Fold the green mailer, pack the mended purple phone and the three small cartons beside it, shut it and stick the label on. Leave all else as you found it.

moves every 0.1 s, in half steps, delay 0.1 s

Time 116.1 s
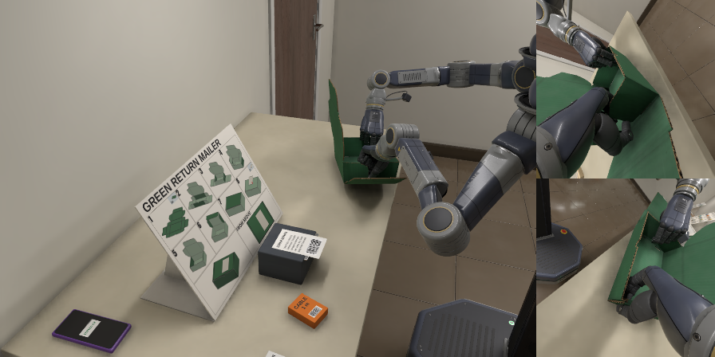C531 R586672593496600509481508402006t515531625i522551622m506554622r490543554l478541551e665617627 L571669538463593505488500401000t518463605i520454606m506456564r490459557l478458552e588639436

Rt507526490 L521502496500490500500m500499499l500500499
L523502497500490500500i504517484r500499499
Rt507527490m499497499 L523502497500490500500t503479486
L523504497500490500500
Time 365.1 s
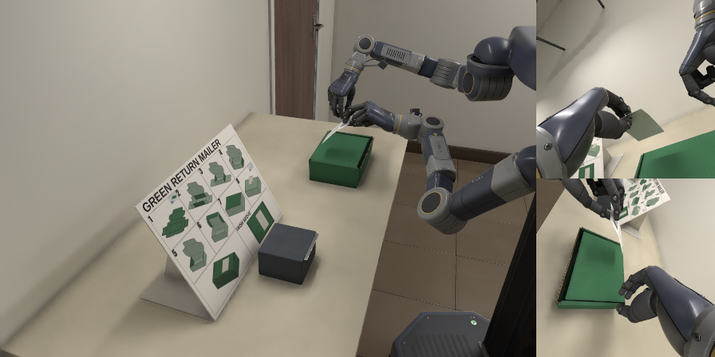C531 R560644608502600501427502431015t515532625i523562625m506561625r490540566l479539560e649613617 L558632567420551531551585491000t515454623i524444624m506442624r490458556l478458551e601648472

L518498560501502503500t501493498i498506498r500499499
L516500551
L515500546
L510498527
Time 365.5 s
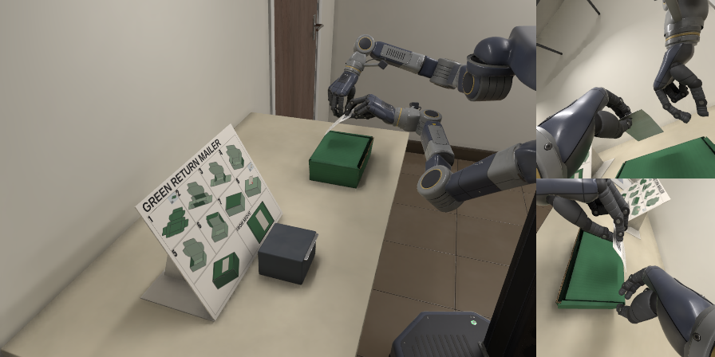C531 R560644608502600501427502431015t515532625i523562625m506561625r490540566l479539560e649613617 L562633580419550531550586491000t515455623i523444624m506442624r490457556l478458551e605642483

L505498508
hold
hold
hold
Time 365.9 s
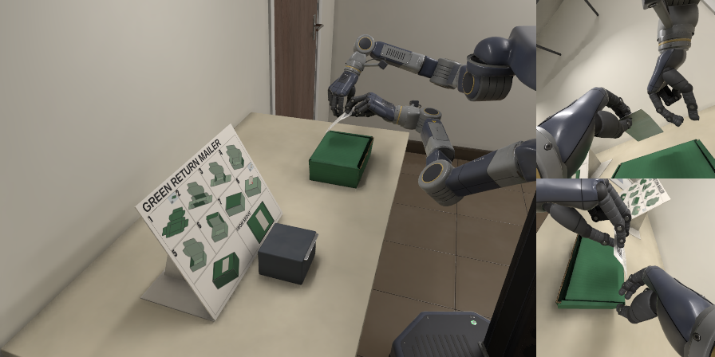C531 R560644608502600501427502431015t515532625i523562625m506561625r490540566l479539560e649613617 L562632581420550532550586491000t515454623i523444624m506442624r490457556l478458551e605641485

hold
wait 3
L502522497
L503542495
L503542495
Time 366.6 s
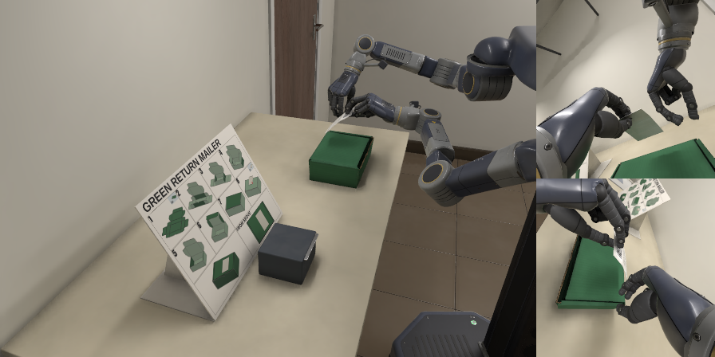C531 R560644608502600501427502431015t515532625i523562625m506561625r490540566l479539560e649613617 L562636581420550532550586491000t515454623i523444624m506442624r490457556l478458551e606642484

L502534497
L502528497
L505524496
L513526494500502500500
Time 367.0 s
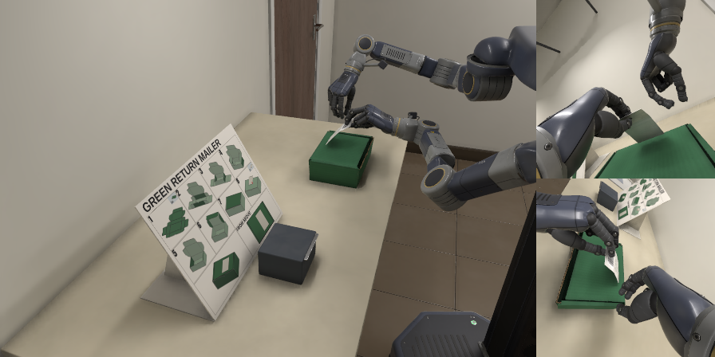C531 R560644608502600501427502431015t515532625i523562625m506561625r490540566l479539560e649613617 L562644580419550532550586491000t515454623i523444624m506442624r490457556l478458551e607644483

R500502493 L522528490
R494516464e498506499 L525530489
R487532432e493516496 L525532489
R485536419e490524494 L521534489
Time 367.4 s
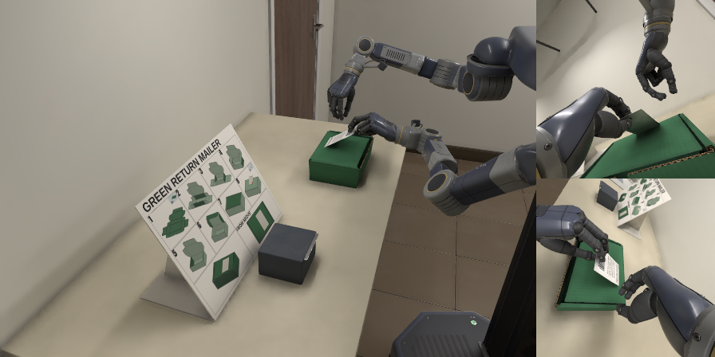C531 R559647603502600501427502431015t515532625i523562625m506561625r490540566l479539560e648615617 L566650579420550532550586491000t515455623i523444624m506442624r490457556l478458551e609648481

R486536422e488524493 L515534490
R491534434e492522493 L510520494
R496530451
R506526471
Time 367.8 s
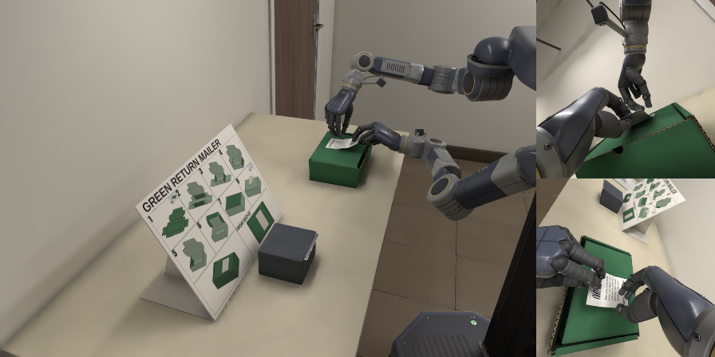C531 R556655588502600501427502431015t515532625i523562625m506561625r490540566l479539560e646620616 L569656578420550532550586491000t515455623i523444624m506442624r490457556l478458551e611649480

R512524484
R515522490 L501498498
R516522493
Lt502490496i499506498m500503499
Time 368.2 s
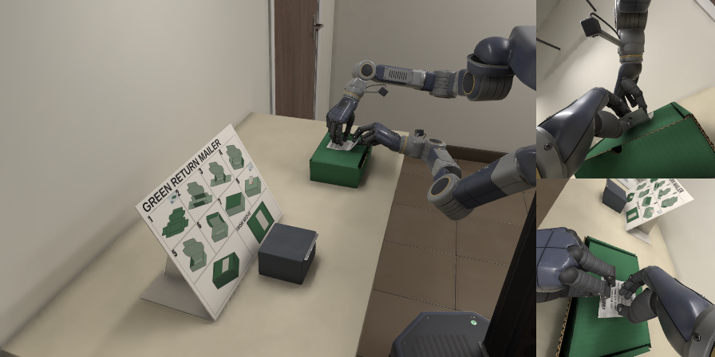C531 R557659585501600501427501432014t514532624i523562625m506561625r490540566l479539560e649622615 L569657578420551532550586491000t515457624i523445624m506442624r490457556l478458551e611649480

R509518496501500498500m500501500
R507518497 Lt502488495
Rt503499501i501501501
Lt501490497i500504499m500501500
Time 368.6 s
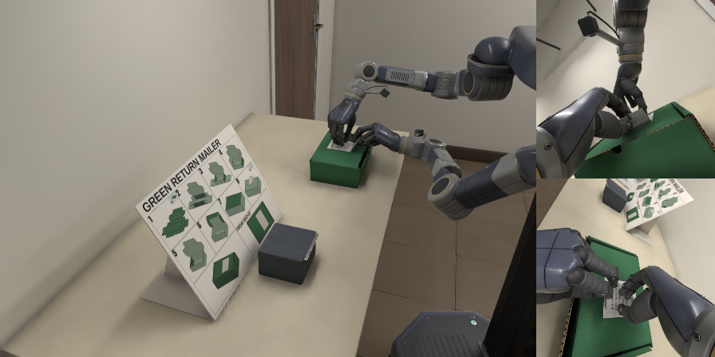C531 R558659585500600501427501432014t513532624i523561625m506561625r490540566l479539560e649623615 L569657578420551532550586491000t515458624i523445624m506443624r490457556l478458551e611649481

Rt504499501 L503490499t500497499i500501500
L504486498t500501500i500499500m500499500
Rt504499500 L504488498t500501500i500497500m500497500
Rt505499500 Lt501500499i500495500m500496500
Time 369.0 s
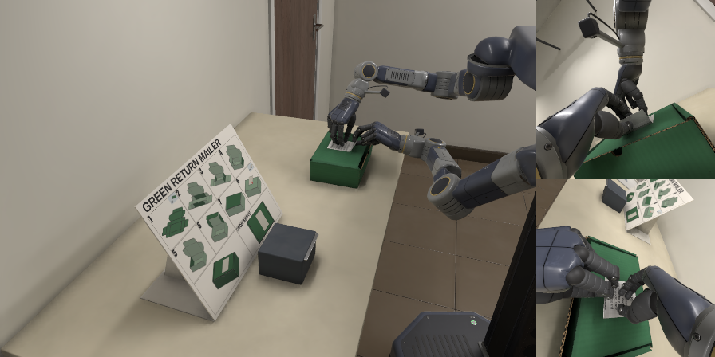C531 R558659585500600501427501432014t513532624i523561625m506562625r490540566l479539560e649623615 L569655578420550532550586491004t514463625i523445624m506443624r490457556l478458551e611649480

Ri501503500 L509496496t501500499i500495500m500495500
Ri501503501 L515498495t501507498i500492500m500493500r500502504l500501504
L518498492t501507498i501495501m500495501r500501503l500501503
Rt502500500 L518498492t501505498i501496501m500498501r500502506l501502506
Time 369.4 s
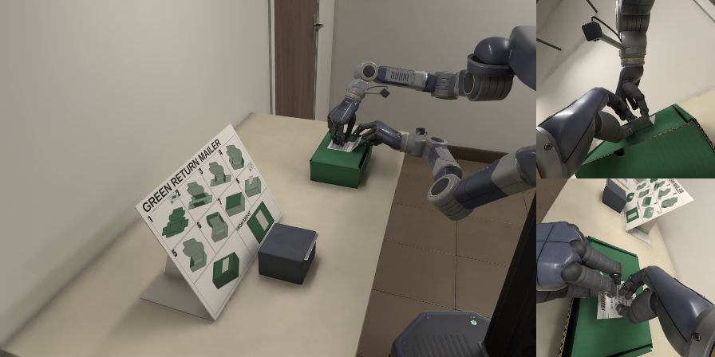C531 R558659584500600501427501432014t515532624i524560625m506561624r490540566l479539560e649623614 L570655577420550532550586491021t514472625i523438624m507436624r490459558l478459553e611649480

Rt501506499i499500500m500499500r500500499l500500499 L520498493t501500498l501500503
Rt500511497i499498499m500497499r500500497l500500497 L525498494t501497498l500500503
Rt500512497i499497499m500496499 L526498495t500495498r500500502l500500502
Rr500500497l501500497 L529496494r500500502
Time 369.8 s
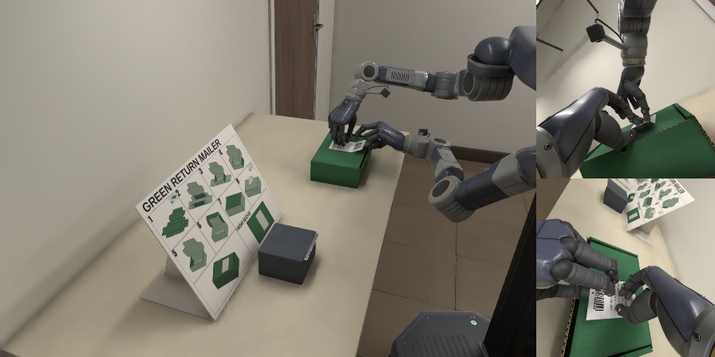C531 R558659584501600501427502432008t517535623i523557624m506558623r490540564l479539558e649623615 L572655576419550532550586491026t515476624i524435625m507435625r490460562l478460557e612650479

Rt499504499i500501501r500500497l501501498 L535498488t501495499r500500502
Rt499499501i501504502m500503502r500500497l501501498 L544498484t500494499r500500502l501500501
Rt498496501m500504502r500500497l500500498 L535498488r500500502
Rt497495502i501506502m500505502r500501498l500500498 Lt499494499
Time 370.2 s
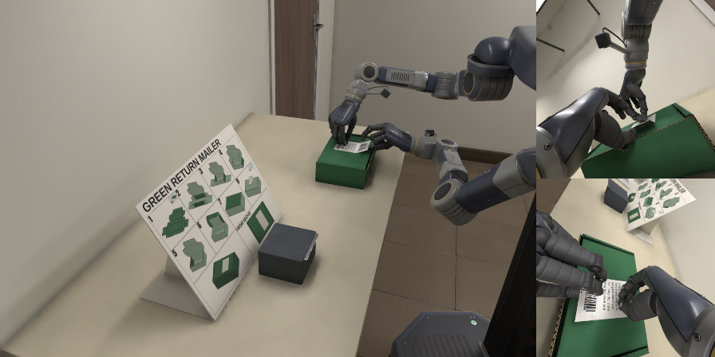C531 R558659584501600501427501432000t518542622i523554622m506555622r490540561l479540555e649623614 L578655574419550532550586491024t516474624i524435625m507435625r490460565l479460559e613652478

Rt497494502i501506502 Lt500494499l500501501
Rm500505502r499501501l500500501
Rt497493502i501507502r499500502l500500502 Lt500495499
R501518503r500500503l500500503
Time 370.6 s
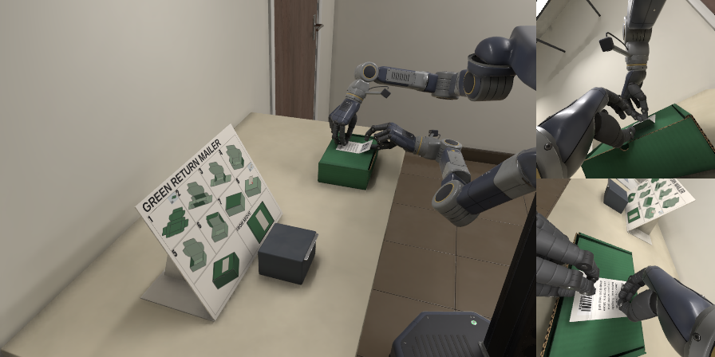C531 R559659584501600501427501432000t518541622i523554623m506556623r490541560l479540554e649623614 L579655573419550532550586491021t515471624i524435625m507435625r490460566l478461560e613652478

R501520503i501507503 L507500497t500497500
Rt497492503m501505503r500500502l500500502 L512500495t500499500
R501522503 L516504493t500503501
Rr500499502 L518504492
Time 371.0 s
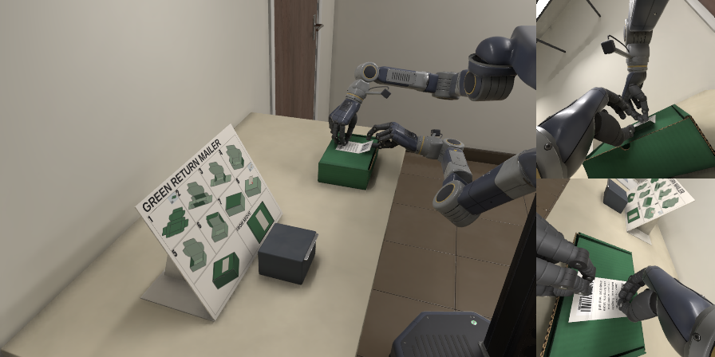C531 R558659584500600501427501432000t518541622i523554623m506557623r490541563l478540557e649623614 L581654573420550533550586491018t515468624i524435625m507435625r490460566l478461560e614652478

Rl501499501 L518502492
L510500494t500502500
Lt500501500
hold
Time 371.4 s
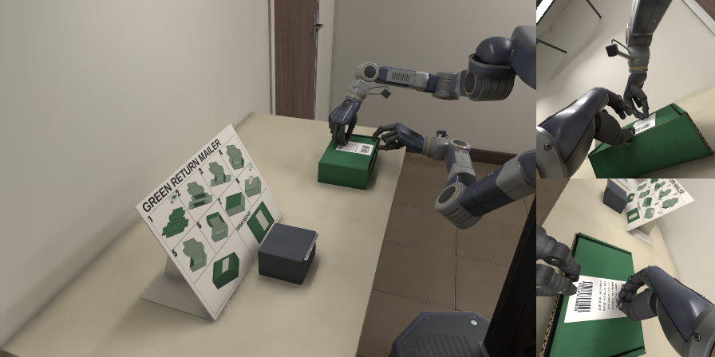C531 R558659584500600501427501432000t518541622i523554623m506557623r490540565l479539558e649623614 L585655571420550532550586491021t515472624i524435625m507435625r490460566l478461560e615653477

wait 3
L495502501
hold
R501522503
hold
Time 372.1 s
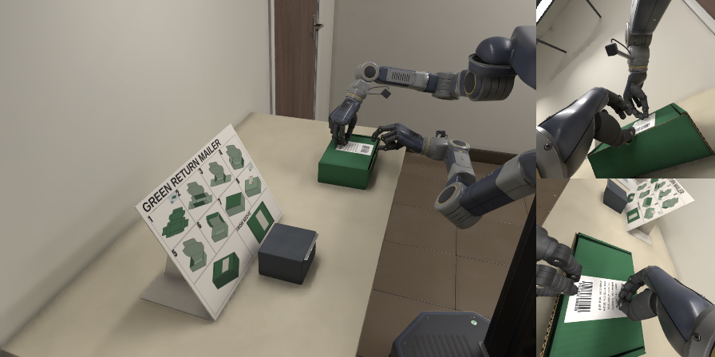C531 R558659584500600501427501432000t518541622i523554623m506557623r490540565l479539558e649623614 L584655572420550532550586491021t515472624i524435625m507435625r490460566l478461560e615653477

hold
R497506505 L489504472492508493500t500501500i500499500m500499500e481514461
R492492505501498498500 L482506445485516486500t500502500i500498500m500498500
R490498501 L478506431484518484500
R495510497500498500500t500497500r500500502l500500501 L482506433484518484500i500498500
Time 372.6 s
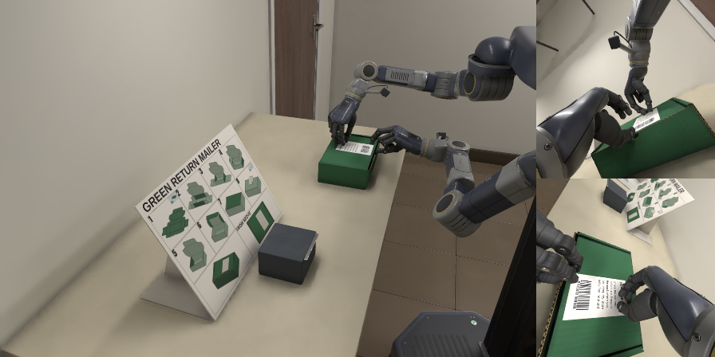C531 R557659585501600501427501431011t515534624i524560625m507561625r490540565l479539558e648622615 L581656565426558534555581480024t515473624i524434625m507434625r490460566l478461560e611659463

R501510498t500498500i500503501 L480516448487516487500i500499500
R505510499m500502501r500500501l500500501 L475526469491512492500
R518510492i501505501m500503501e514500499 L480520486
R536510486e529502499
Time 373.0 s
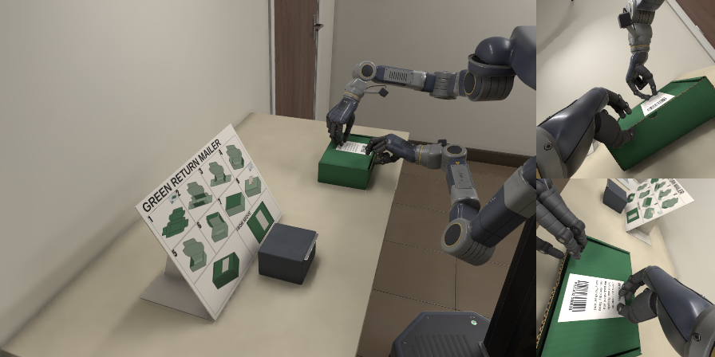C531 R557659584500600501428501431012t515533624i523559625m506560625r490540566l479539559e649622615 L577660555435567536558574467026t515474624i524433625m507433625r490460566l478461560e613663451

R547510484i501505501m500503501 L498500499
R548510482
R545510483t500499500i501503501
R545510483m500502501
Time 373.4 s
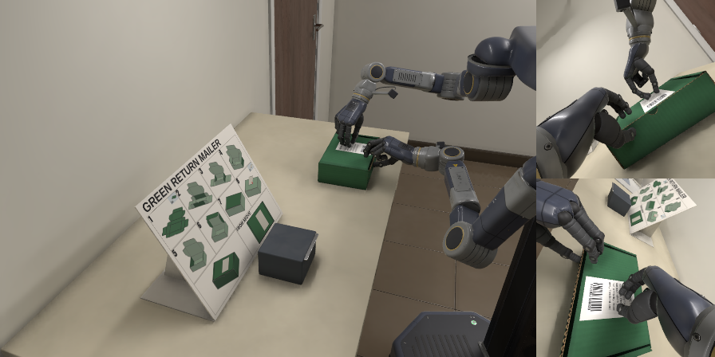C531 R565659581500600501427500431015t515532624i523563625m506562625r490540566l479539559e657624613 L576661555435567536558574467026t516474624i524433625m507433625r490460566l478461560e613663451

R547510484
R544504484e534498494 L499494497498500499500t499501500i500498500m500498500
R531470491i501501501 L506462490494500490500
R519432504t500501500 L512430477489498479500t498505500i500496500m500495500
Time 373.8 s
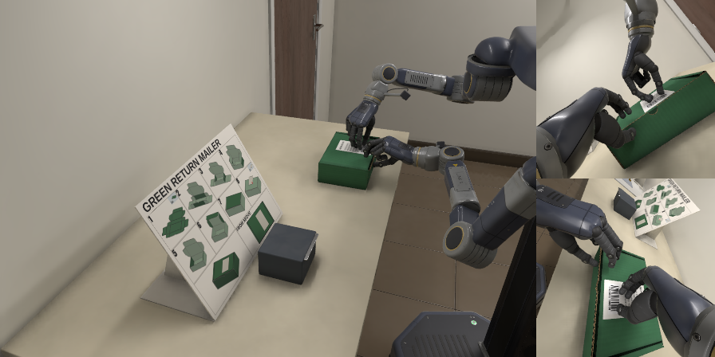C531 R573659578500600501428500431017t515531624i524564626m506563625r490540566l479539559e663625612 L576660555436568536559574467027t516474624i524432625m507433625r490460566l478461560e613663451

R524420522i500498500m500499500 L507422460486500473500t499507500i500493500m500493500e472478520
R540432538i499498499 L494426443486502473500t500504500i500496500m500496500e466476510
R551442551i499498499m500498499 L485430435485504475500t501510500i500490500m500490500
R554450558e536492491 L481434435485504475500t501503500i500497500m500497500
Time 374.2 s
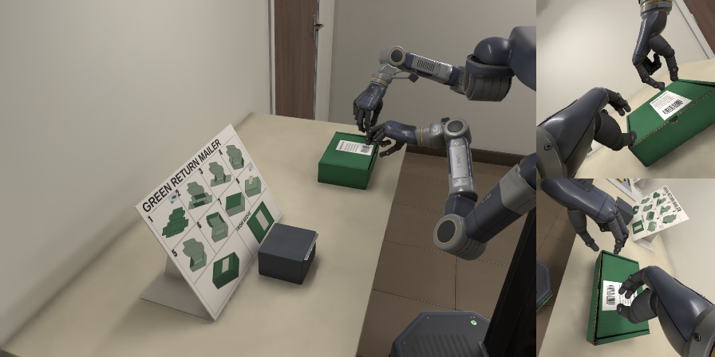C531 R581643584501600501428501431016t515532624i524562626m506563626r490540566l479539559e670617613 L576643545451583528572556459040t514480624i524426625m507426625r490460566l478461560e605658455

R553452559e519516488 L479436434485502475500t500510500i500490500m500490500
R554454558e513516489 L480442439487502476500t500511500i500489500m500490500
R556454559e507512492 L489464463492502486500
R553456555e500512496 L499488486
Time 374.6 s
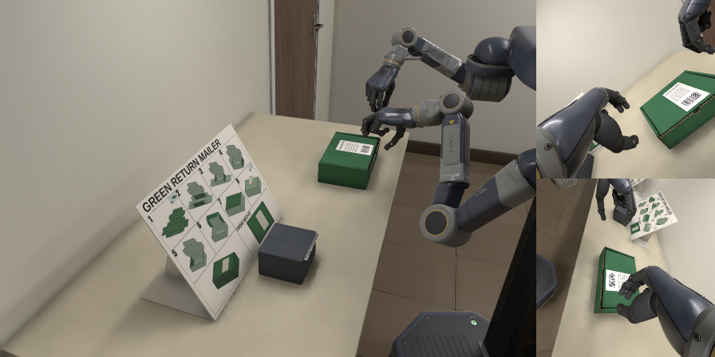C531 R592632598501600501428501431015t515532624i524562625m506562625r490540566l479539559e674620610 L572631531467592520579538453064t515492624i524413626m507414625r490460566l478461560e597651458

R534474532e494508499 Li500499500
R513492510
hold
hold
